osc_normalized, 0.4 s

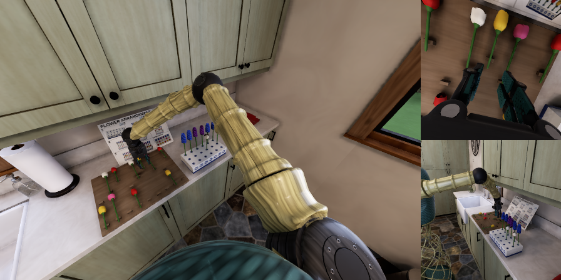R 852 0 92, 10 1 -99, 13 -99 1, 41. Base. Camera 123 -44 769, 65 -41 -64, -53 -85 0

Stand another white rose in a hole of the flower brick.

[0.209, 0.360, -0.043, -0.044, 0.295, 0.001, 0.27, 0.000, 0.000, 0.000]
